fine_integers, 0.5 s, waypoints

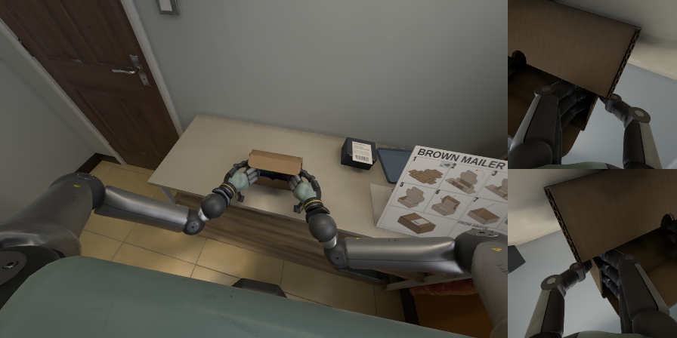R 571 -81 890, 95 29 -14, -24 93 28, 0, tips 0 -9 144, 23 4 146, 0 7 147, -23 9 146. L 578 102 887, 93 -34 -15, 30 92 -26, 17, tips 0 19 145, 23 -15 146, 0 -16 147, -23 -16 146. Base. Head 10 52. Camera 128 13 1445, 60 11 -79, 17 -99 0
57145,-8136,89025,-89,17329,4264,0,0,-880,14364,2303,442,14649,0,665,14680,-2303,861,14626,57800,10209,88655,787,17408,-4568,1691,0,1888,14498,2303,-1498,14637,0,-1573,14688,-2303,-1551,14637,0,0,0,1732,9092

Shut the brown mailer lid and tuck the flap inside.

57123,-8104,88933,-74,17347,4310,0,0,318,13866,2303,-113,14405,0,-425,14181,-2303,-569,13957,54378,14819,90381,1484,18383,-5312,5474,0,3872,14442,2303,-3570,14642,0,-3564,14614,-2303,-3744,14640,3,-4,4,1713,9107
